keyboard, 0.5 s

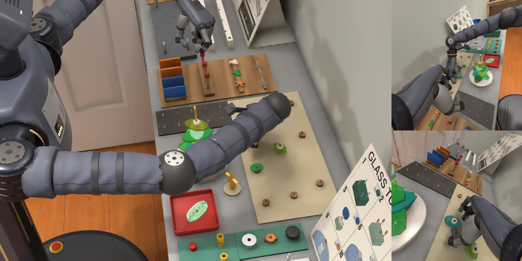R 54 1157 1163, -18 98 -1, -7 0 100, 29, tips 16 17 107, 16 77 107, 6 43 74, -10 40 66, -21 39 60. L -86 955 1283, -21 94 -27, -79 1 62, 15, tips 17 -26 106, 17 -68 108, 6 -44 74, -10 -41 66, -21 -39 59. Camera 2012, -5 69 72, 100 8 0

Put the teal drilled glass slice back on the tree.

R> d1 f5 x1
